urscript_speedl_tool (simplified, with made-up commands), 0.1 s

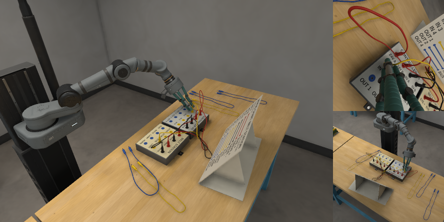R 104 757 1143, 57 79 -23, 71 -61 -34, 21. Base. Camera 832, -3 56 83, 100 5 0

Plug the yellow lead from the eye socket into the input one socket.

speedl(in_tool([0.000, 0.000, 0.000, 0.00, 0.00, 0.00]), a=5)
rq_move(207)
set_base([0.000, 0.000, 0.00])
